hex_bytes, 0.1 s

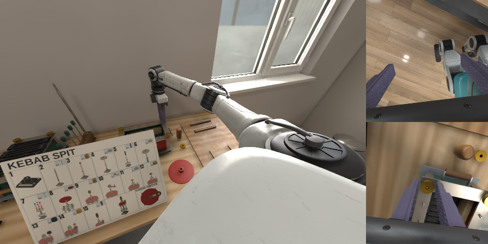R -121 425 579, 0 100 0, 41 0 -91, 34. L -312 195 -197, 0 100 0, 61 0 79, 128. Base. Head -52 38. Camera 560, 0 61 79, 100 0 0

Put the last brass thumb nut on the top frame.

82682C73C8067FF7ABB3A800800800800800800000800800800800800
